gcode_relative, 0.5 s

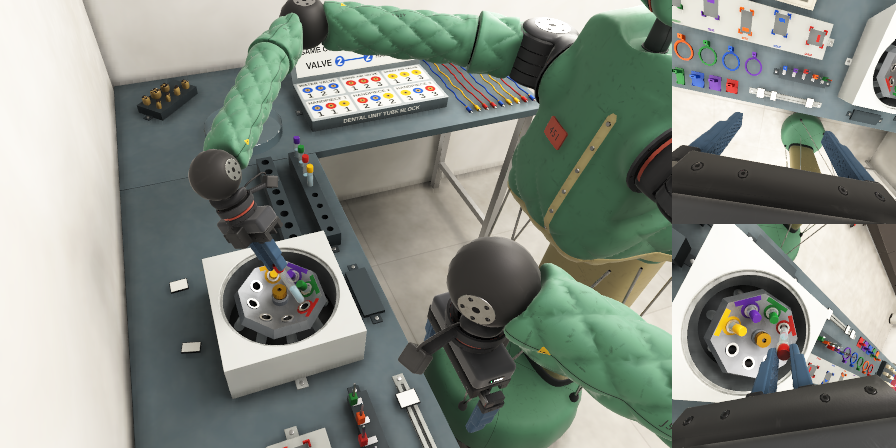R 767 8 207, -36 35 -87, -62 61 50, 17. L 609 377 350, 0 0 -100, 0 -100 0, 110. Base. Camera 853 607 947, -23 -65 -73, -95 31 2

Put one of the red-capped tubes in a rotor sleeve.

T1 G91 G1 X-12.1 Y11.6 Z-29.4 A-0.2 B-0.5 C0.0 S14.0
